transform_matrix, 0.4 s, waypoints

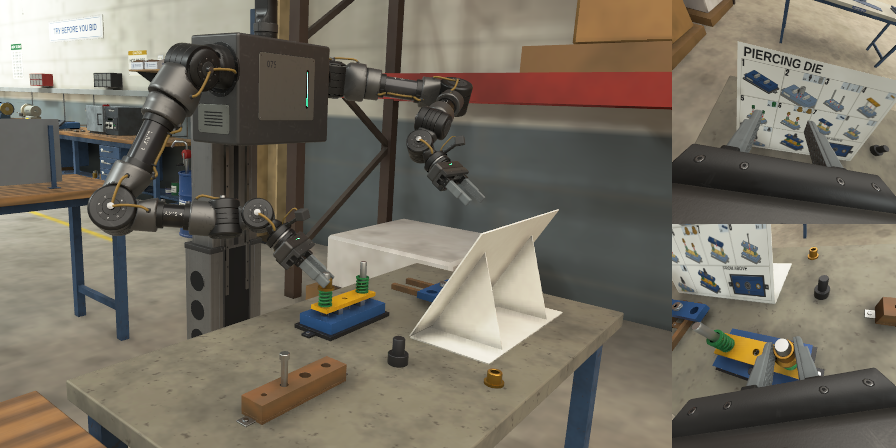R 424 -183 120, 72 29 -63, 38 -93 0, 27. L 582 215 280, 82 -7 -57, -8 -100 0, 60. Camera 1187 -1156 506, -59 78 -21, 79 61 4
right matrix: 0.578 0.379 0.723 0.424 0.240 -0.925 0.293 -0.183 0.780 0.004 -0.626 0.120; gripper: 0.027
left matrix: 0.572 -0.080 0.816 0.582 -0.045 -0.997 -0.066 0.215 0.819 0.001 -0.574 0.280; gripper: 0.060

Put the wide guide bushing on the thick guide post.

right matrix: 0.580 0.380 0.721 0.424 0.243 -0.925 0.292 -0.183 0.778 0.006 -0.628 0.119; gripper: 0.016
left matrix: 0.573 -0.080 0.816 0.582 -0.045 -0.997 -0.066 0.216 0.818 0.001 -0.575 0.281
